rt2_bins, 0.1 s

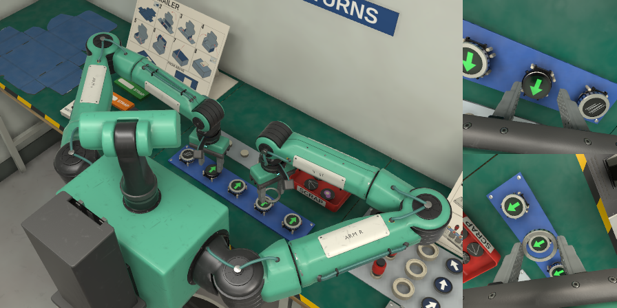R 383 -113 134, 0 0 -100, -93 37 0, 49. L 415 131 52, 0 1 -100, -19 98 1, 53. Base. Camera -328 -562 1226, 52 42 -74, 62 -78 -2

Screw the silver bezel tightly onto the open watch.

0 130 147 128 126 129 133 164 129 146 138 126 128 126 133 128 128 128
